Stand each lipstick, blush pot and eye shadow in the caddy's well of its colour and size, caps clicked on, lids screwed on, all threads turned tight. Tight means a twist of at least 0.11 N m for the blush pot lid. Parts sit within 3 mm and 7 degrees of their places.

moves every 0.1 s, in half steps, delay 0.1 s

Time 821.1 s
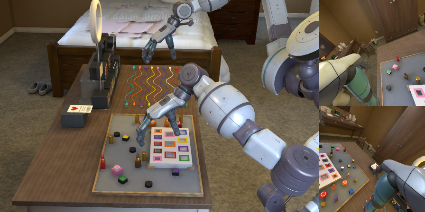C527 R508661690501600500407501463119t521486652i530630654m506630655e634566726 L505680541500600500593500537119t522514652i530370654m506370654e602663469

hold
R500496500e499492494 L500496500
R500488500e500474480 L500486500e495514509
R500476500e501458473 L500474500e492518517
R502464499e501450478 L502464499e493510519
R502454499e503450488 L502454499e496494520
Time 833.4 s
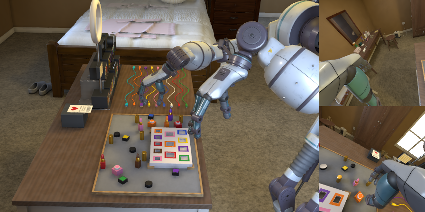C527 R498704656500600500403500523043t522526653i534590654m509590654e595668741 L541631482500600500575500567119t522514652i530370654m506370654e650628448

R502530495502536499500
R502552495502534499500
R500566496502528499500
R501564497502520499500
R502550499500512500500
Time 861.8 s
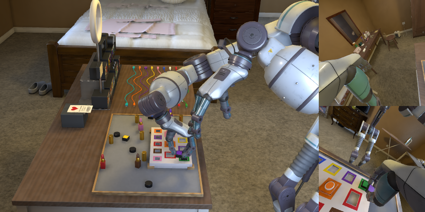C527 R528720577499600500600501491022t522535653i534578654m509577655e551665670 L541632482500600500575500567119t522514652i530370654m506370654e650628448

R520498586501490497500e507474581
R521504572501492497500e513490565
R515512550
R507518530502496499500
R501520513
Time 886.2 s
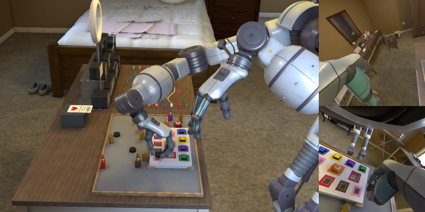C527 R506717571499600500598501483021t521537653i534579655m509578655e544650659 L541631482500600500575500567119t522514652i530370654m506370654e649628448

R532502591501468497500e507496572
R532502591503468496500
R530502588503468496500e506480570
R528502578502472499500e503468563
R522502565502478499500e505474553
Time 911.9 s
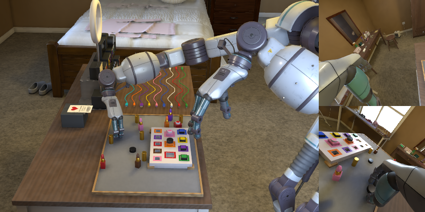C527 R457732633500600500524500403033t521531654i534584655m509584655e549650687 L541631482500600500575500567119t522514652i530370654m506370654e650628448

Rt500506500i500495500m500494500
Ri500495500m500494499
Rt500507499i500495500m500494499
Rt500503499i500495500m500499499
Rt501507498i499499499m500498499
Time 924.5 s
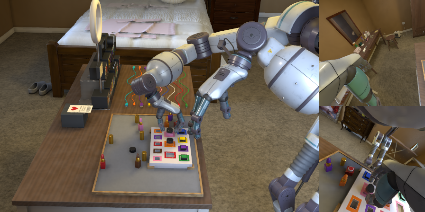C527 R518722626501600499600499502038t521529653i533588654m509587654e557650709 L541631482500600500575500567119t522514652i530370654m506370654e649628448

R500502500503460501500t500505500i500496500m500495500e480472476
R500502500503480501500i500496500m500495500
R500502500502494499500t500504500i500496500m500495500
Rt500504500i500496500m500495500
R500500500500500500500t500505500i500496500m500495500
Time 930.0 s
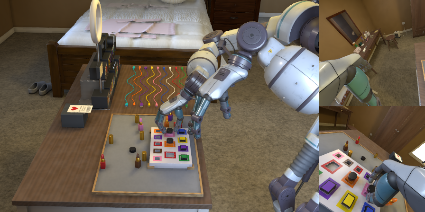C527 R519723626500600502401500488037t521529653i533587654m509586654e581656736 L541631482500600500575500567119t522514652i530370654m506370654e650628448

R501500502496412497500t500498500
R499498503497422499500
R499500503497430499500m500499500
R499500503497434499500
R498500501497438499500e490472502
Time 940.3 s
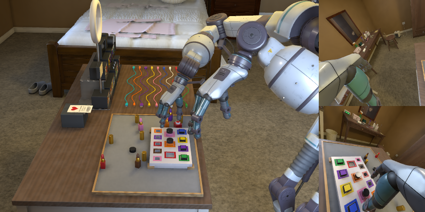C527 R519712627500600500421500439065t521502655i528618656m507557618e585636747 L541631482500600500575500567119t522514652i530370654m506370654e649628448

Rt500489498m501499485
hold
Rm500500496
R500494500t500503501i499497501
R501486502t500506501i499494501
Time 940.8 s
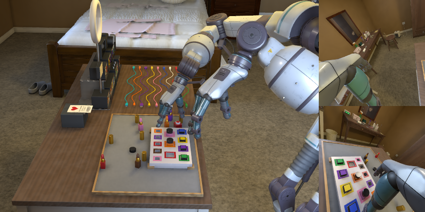C527 R519712627500600500421500439083t521487652i522627654m508554594e585636747 L541631482500600500575500567119t522514652i530370654m506370654e649628448

R499484503500502500500t500509501i500491501
R500490504t500511500i500490500
R499498507500502500500t500511500i500494499
R500500509500504500500t500511500
R499500512500504500500t500511500i500496499
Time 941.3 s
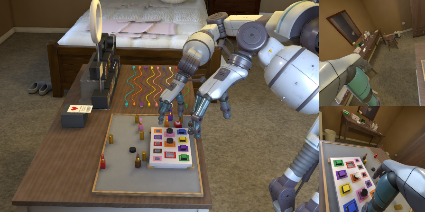C527 R519709628500600500420500440060t521503653i521612655m508554593e586635748 L541631482500600500575500567119t522514652i530370654m506370654e650628448

R498500514500504500500t500511500i500493499
R499500516500506500500t500511500i500491500
R499500516500506500500t500511500i500490500
R497500517500506500500t500510500i500489500
R496500520500508500500t500509500i500489500
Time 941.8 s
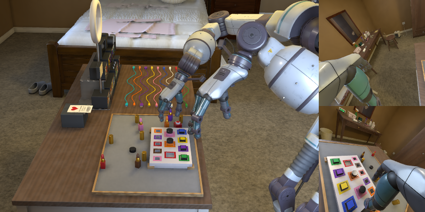C527 R519709632500600500417500444039t521518653i521601655m508554593e587633750 L541631482500600500575500567119t522514652i530370654m506370654e650628448

R496500524500508500500t500509500i501489500
R497500526500508500500t500509500i501489500
R497500526500510500500t500509500i501495500
R497500526500510500500t500502500i500495500
R497500526500510500500t500503500i500496500
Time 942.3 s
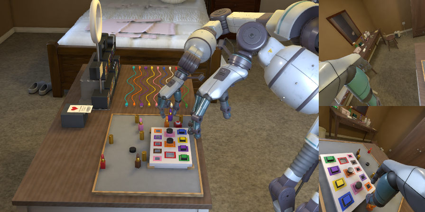C527 R518709638500600499413500451019t521531653i523587655m508554593e590631753 L541631482500600500575500567119t522514652i530370654m506370654e650628448

R497500526502510499500t500500499i500497500m500500499
R498500523502508499500t501507499i501492499m500500497
R497500521500508500500t500501500i500499500m500501500
R497500521501508502500t500503500i500496499m500501500
R497500521501506502500t499498501i499503501m500500502
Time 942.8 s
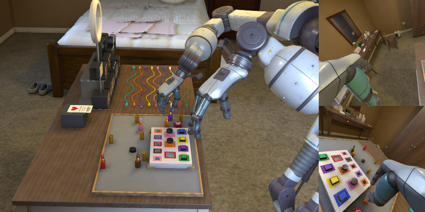C527 R517709644500600500409500458013t522534653i523581655m508554592e593628755 L541631482500600500575500567119t522514652i530370654m506370654e650628448

R497500517500506500500i500502500m500500501
R498500514500506500500
R498500514500506500500
R498500514500504500500
R499500512500504500500
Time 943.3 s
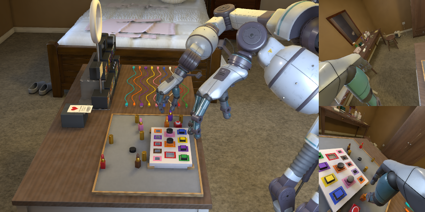C527 R516709649500600500407500463016t521532654i523583655m508554593e595626757 L541631482500600500575500567119t522514652i530370654m506370654e650628448

R500500509
R499502507502502499500
R498502505502502499500
R499506503500502500500
R499512503
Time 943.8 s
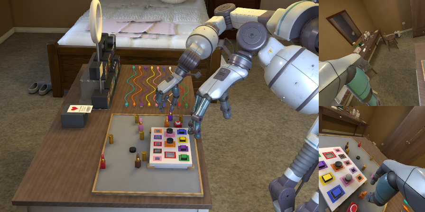C527 R516709651500600501406500465016t521532654i523583655m508554593e596625758 L541631482500600500575500567119t522514652i530370654m506370654e650628448

R501518502
R501518502
R500514500
R500508500
R500504500
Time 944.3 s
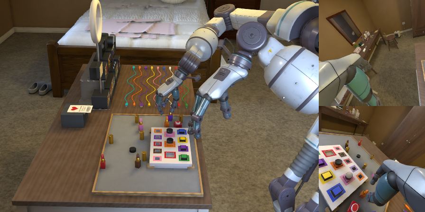C527 R516713651500600500406500465016t521532654i523583655m508554593e596627757 L541631482500600500575500567119t522514652i530370654m506370654e649628448

hold
hold
R500512500500504500500
R500526500500506500500
R500544500
R500552500500502500500e489514490
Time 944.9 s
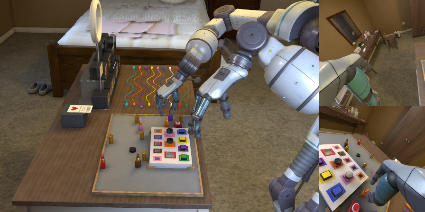C527 R516716651500600500405500467016t521532654i523583655m508554593e595628757 L541631482500600500575500567119t522514652i530370654m506370654e650628448

R499550498
R497538499t500503499
R501528502t500507500i500496501
R501518502t500506500i500496500
Ri500495500
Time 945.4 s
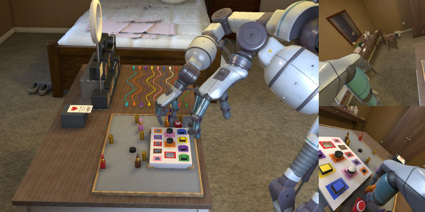C527 R516727651500600500405500468011t521536653i523582655m508554593e593632755 L541631482500600500575500567119t522514652i530370654m506370654e649628448

R499504498t500505500i501494500
Rt500505500
R502500499t500505500i501495500
R503500501t500503499i500496499
R502498499t501508497i501491497m500500497
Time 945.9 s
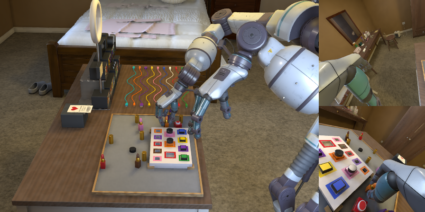C527 R516728651500600500405500468004t521541654i524577656m508554593e593632754 L541631482500600500575500567119t522514652i530370654m506370654e650628448

R497488495500504500500t502513495i502486495m500499496
R491472486500510500500t502514495i502486495
R483454473500518500500t501515496i502486496m500500496
R475444461501526502500m500500496
R471458452501532502500t502514496m500500496
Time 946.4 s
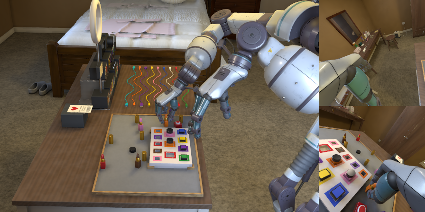C527 R514723648500600500403500475002t521541653i524575655m508554589e591633753 L541631482500600500575500567119t522514652i530370654m506370654e649628448

R469480448501534502500m500500496
R471496452501532502500
R476500458501526502500m500500496
R483508473501518502500
R491514485501512502500m500500496
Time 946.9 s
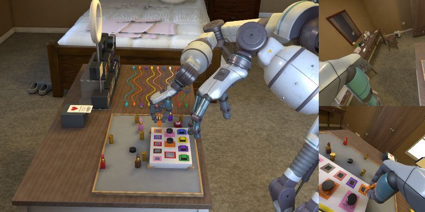C527 R507717636499600500400499503002t521542653i524575655m509554583e580645741 L541632482500600500575500567119t522514652i530370654m506370654e649628448

R497518493
R498516496
R500510500m500502499
R500504500
R500502500
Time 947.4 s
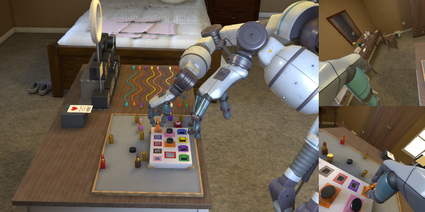C527 R505721634498600500400498508003t521542653i524575655m509555579e578649738 L541631482500600500575500567119t522514652i530370654m506370654e650628448

hold
hold
hold
R503502501
R503504501501500502500
R503506501500500504500
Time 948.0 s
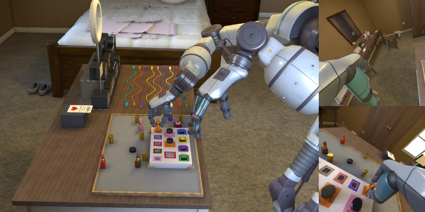C527 R506721634498600500400498508003t521542653i524575655m509556579e579649738 L541631482500600500575500567119t522514652i530370654m506370654e650628448

R503508501
R501510502e499500498
R500510500e496498497
R500510500
R500510500
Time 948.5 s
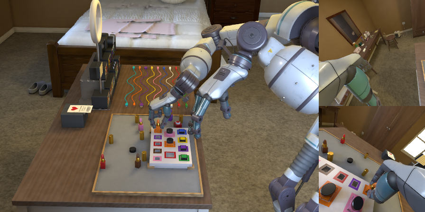C527 R506724634496600500400496508003t521542653i524575655m509556579e579649738 L541631482500600500575500567119t522514652i530370654m506370654e650628448

R500510500
R500510500
R500508500
hold
hold
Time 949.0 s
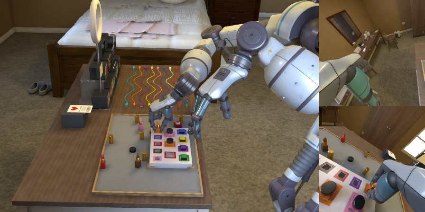C527 R506726634496600500400496508003t521542653i524575655m509556579e579650737 L541631482500600500575500567119t522514652i530370654m506370654e649628448

R500502500t502510497i502489496
R500504500t501503499i501496499
Rt500499500i500501500
hold
Rt500499500
Rt500498500i500500499
Rt500496500i499502499
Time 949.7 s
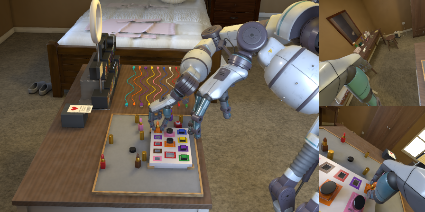C527 R506726634496600500400496508005t521541653i524578655m509556579e579650737 L541631482500600500575500567119t522514652i530370654m506370654e649628448

R500500500t500491500i499506499m500498503
R502490499t501489501i499507500m500499504
R500472500t501489501i500504500m500499509
R500446500t501497500m500501506
R500430500t500501500i500499500m500500504
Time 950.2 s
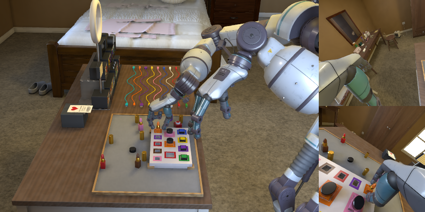C527 R506724634496600500400496508018t521531653i523584655m509555583e579649738 L541631482500600500575500567119t522514652i530370654m506370654e649628448

R500438500m500500503
R500456500m500500503e495480503
R500478500t500501500
Rm500500503
hold
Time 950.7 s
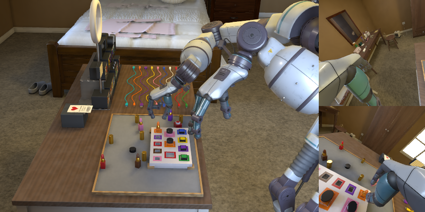C527 R506710634496600500400496508017t522532653i523584655m509555589e578644739 L541631482500600500575500567119t522514652i530370654m506370654e649628448

Rm500500502
Rm500500502
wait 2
Rt499496501i500507502m499500505
Rt499482503i500520503m499502523
Rt500469502i504531502m498527550
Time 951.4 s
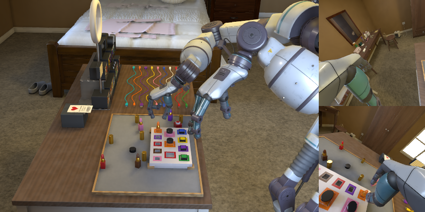C527 R506710634496600500400496508020t521530654i523587656m508554596e578644739 L541631482500600500575500567119t522514652i530370654m506370654e649628448

Rt501464499i508533499m500566555
Rt501473497i509526496m501564536
Rt500482496i507516496m502544511
Rm502523500
Rm501512500
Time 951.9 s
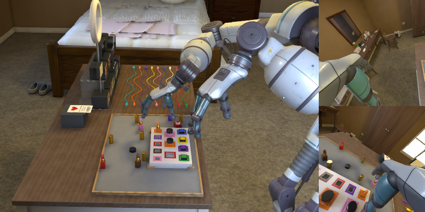C527 R506710634496600500400496508115t522489653i532628654m508620654e578644739 L541631482500600500575500567119t522514652i530370654m506370654e649628448

hold
Rt500505501i501495501m500498500
R501492502t500509501i500491501m500493500
R503484501t500512501i500489501m500490500
R504484503500498500500t500512500i500490500m500490500
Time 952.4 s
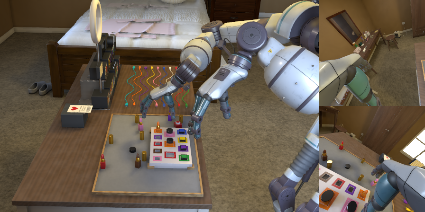C527 R506709635496600500400496508110t522493653i533623654m509625655e578644739 L541631482500600500575500567119t522514652i530370654m506370654e649628448

R507492506502496499500t500511500i500490500m500489500
R511498508502494499500t500511500i500490500m500489500
R513500509499494498500t500511500i500489500m500489500
R514500511499492498500t500511500i500489500m500489500
R518500514499492498500t500511500i500489500m500489500
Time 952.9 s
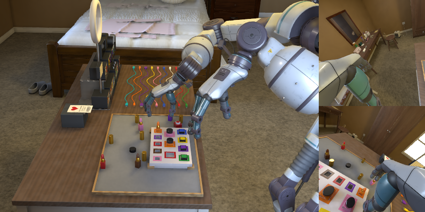C527 R508708636497600501400497504076t522510653i533606654m509608655e580642742 L541631482500600500575500567119t522514652i530370654m506370654e649628448

R520500515500490500500t500511500i500489500m500489500
R522500518500488500500t500509500i500489500m500489500
R523500520499488498500t500508500i500495500m500494500
R525500519499488498500t500501500i500495500m500495500
R525500519501488497500t500502500m500496500
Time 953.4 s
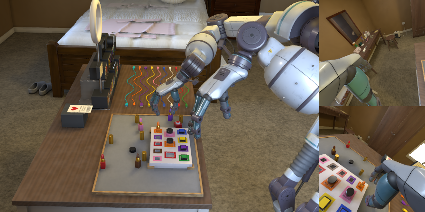C527 R514708641497600500400497493048t522524653i533592655m509594655e586637748 L541631482500600500575500567119t522514652i530370654m506370654e649628448

R526500519501486497500t500499500i500499500m500499500
R526500519499486498500t500505499i500498499m500497499
R525500521499488498500t500501500i501500500m500499500
R525500519499488498500t500502500i500499500
R524500518499488498500t500499501i500501501
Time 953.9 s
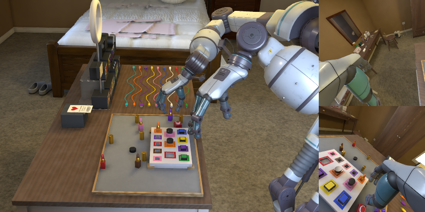C527 R521708646499600500402499482042t522526653i534589654m509590654e592630755 L541631482500600500575500567119t522514652i530370654m506370654e649628448

R522500518501490497500
R520500515501490497500
R518500514499490498500
R515500513500492500500
R512502512500494500500
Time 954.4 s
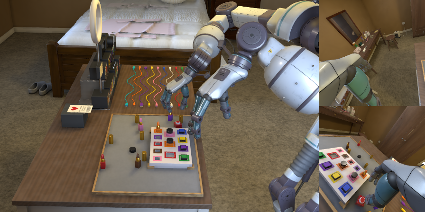C527 R526708650500600501404500472044t522526654i534590655m509590654e598624759 L541631482500600500575500567119t522514652i530370654m506370654e649628448

R512508507499494498500
R510526507499494498500
R508548507
R504556505500498500500
R502550504
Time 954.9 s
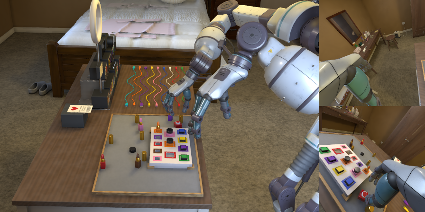C527 R529715652500600500405501468044t522526654i534590655m509590654e601622760 L541631482500600500575500567119t522514652i530370654m506370654e649628448

R501536502
R501524502
R502512499
hold
R499502498
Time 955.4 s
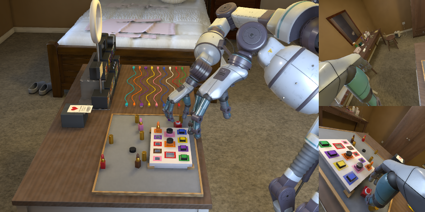C527 R530722653500600500405501468044t522526654i534590655m509590654e600626760 L541631482500600500575500567119t522514652i530370654m506370654e649628448

hold
hold
hold
R501510502
R503522501500502500500
R502532499
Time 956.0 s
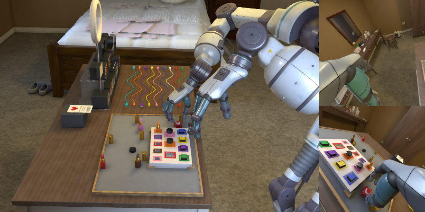C527 R529723652500600500405500468044t522526654i534590655m509590654e599626759 L541631482500600500575500567119t522514652i530370654m506370654e649628448

R500532500t500503500i500497500m500498500
R500526500t500506500i500494500m500495500
R500516500t500506500i500494500
Rt500506500i500494500m500495500
R500504500t500505500i500494500m500495500
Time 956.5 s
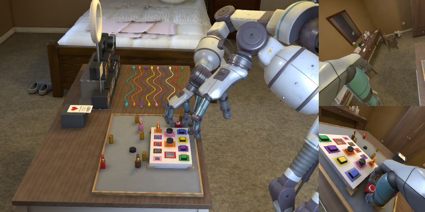C527 R530730652500600500405501468033t522531654i534584655m509585654e598630758 L541631482500600500575500567119t522514652i530370654m506370654e649628448

R500502500t500505500i500494500m500495500
Rt500500499i500499500m500498500
Rt500506498i500496499m500498499
R500500500t501512497i499494498m500496498
R500488496500498500500t501516496i499492497m500495497
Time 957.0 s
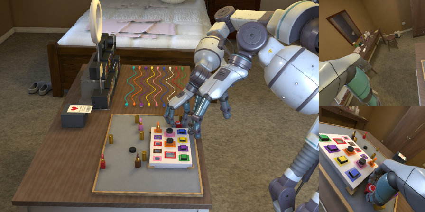C527 R530730652500600500405500468029t521532653i534581655m509582655e598630758 L541631482500600500575500567119t522514652i530370654m506370654e649628448

R499470487500494500500
R494446469500484500500i499492498m500494498e493484499
R490430451500474500500e486488493
R489438439500468500500e478502486
R489460430499464498500e469520477
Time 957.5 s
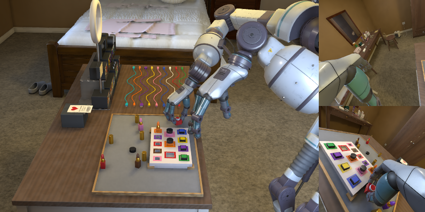C527 R529720646500600501409500458027t521534653i534581655m509582654e597627758 L541631482500600500575500567119t522514652i530370654m506370654e649628448

R487480429499462498500e462526471
R487494429500462500500
R488500428500464500500
R488500426498464501500
R488500428498462501500
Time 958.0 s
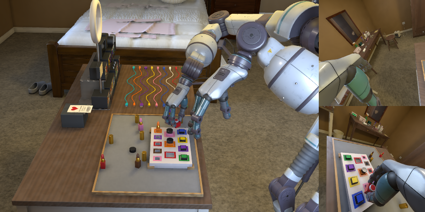C527 R526715628500600501428501431027t521534653i534581655m509582654e587635750 L541631482500600500575500567119t522514652i530370654m506370654e649628448

R488500428500462500500
R487500429499462498500t503514497
R487500429499464498500
R488500428498464501500e453516442
R488500428498462501500
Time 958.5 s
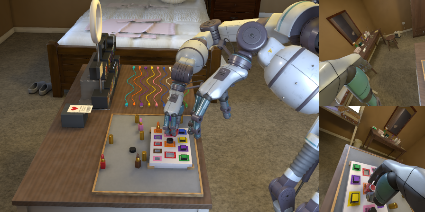C527 R522715609501600501456501410027t522534653i534581655m509582654e575642736 L541631482500600500575500567119t522514652i530370654m506370654e649628448

R488498428500462500500
R489502430500464500500
R490504436500468500500
R490512445498472501500
R494528463500480500500
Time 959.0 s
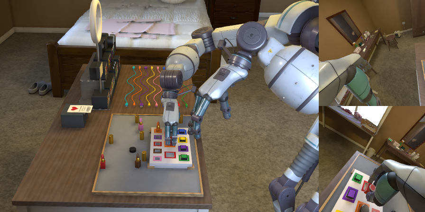C527 R519715590500600501488501401027t522534653i534581655m509582654e563647719 L541631482500600500575500567119t522514652i530370654m506370654e650628448

R496538478500488500500
R500532491
R499520498
R500508500
R500504500
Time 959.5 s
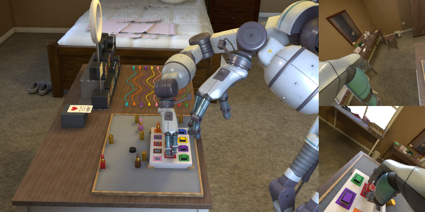C527 R518722585500600501498501400027t522534653i534581655m509582654e560652712 L541631482500600500575500567119t522514652i530370654m506370654e650628448

R500502500
hold
hold
hold
R500502500
R498504501497502499500
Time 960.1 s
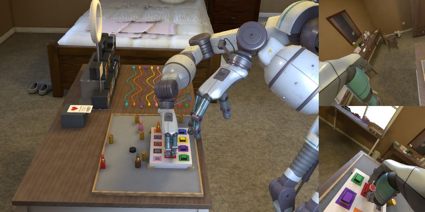C527 R518723585500600501498501400027t522534653i534581655m509582654e560653712 L541631482500600500575500567119t522514652i530370654m506370654e650628448

R498506501497504499500
R499506503
R500506500e496496500
R500508500
R500508500
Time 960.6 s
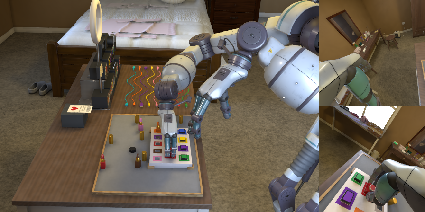C527 R518725585501600500496500400027t522534653i534581655m509582654e560653713 L541632482500600500575500567119t522514652i530370654m506370654e649628448

R500508500
hold
R502504499
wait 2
R500504500t501511498i499494499m499496499
Rt500504499i500498499m500499499
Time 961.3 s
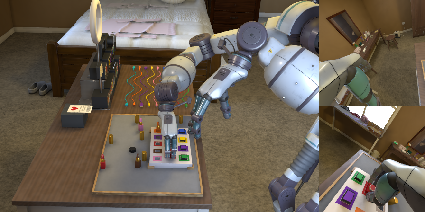C527 R518726585501600500496500400027t522534653i534581655m509582654e561653713 L541631482500600500575500567119t522514652i530370654m506370654e649628448

Rt500499500i500501500m500501500
hold
Rt500499500i500501500
Rt500498500m500501500
Rt500496500i500503500m500503500
